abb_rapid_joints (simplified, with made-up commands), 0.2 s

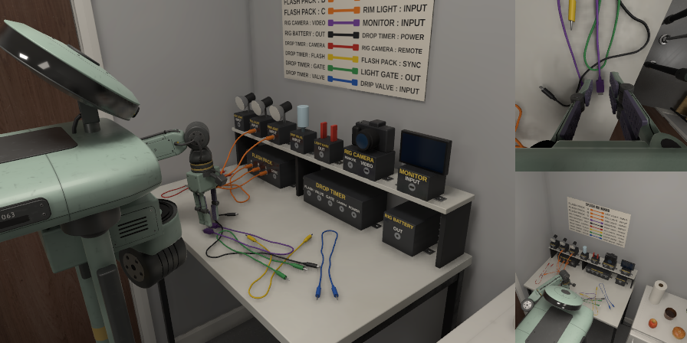R joints -111 102 63 131 -120 -99 -132, 464 195 63, 1 -7 -100, -97 -26 0, 28. Torso joints 573. Base. Camera 4 -787 630, 50 78 -37, 83 -56 -6
MoveAbsJ [-110.6,101.9,63.2,131.1,-120.3,-98.8,-131.7], v10, fine, tool0;
g_MoveTo 28.0;
Set_torso [573.3];
Set_base [0.0,0.0,0.0];

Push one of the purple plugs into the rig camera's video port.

MoveAbsJ [-110.9,100.9,65.2,132.1,-118.0,-97.8,-131.6], v80, fine, tool0;
